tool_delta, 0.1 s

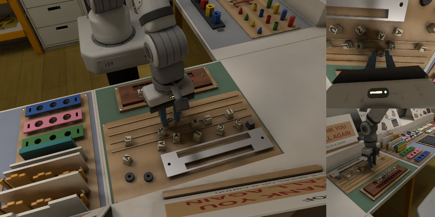R -13 516 412, 0 100 0, -92 0 -39, 26. Camera 1349, -5 75 66, 100 6 0

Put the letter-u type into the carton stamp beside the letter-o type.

R499500504500500500500
